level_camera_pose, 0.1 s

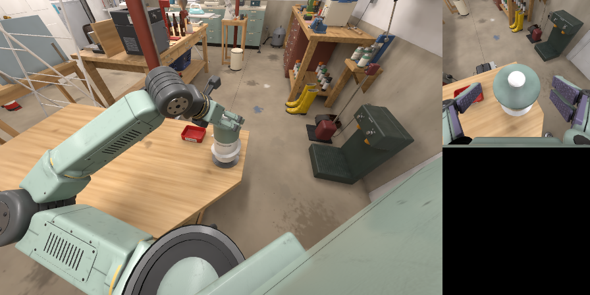R 10 309 406, 44 68 59, 80 0 -60, 120. Base. Camera 548, 0 75 66, 100 0 0
R502577352544568559580500440120 B500500500

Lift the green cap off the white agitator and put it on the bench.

R504586354544568559580500440120
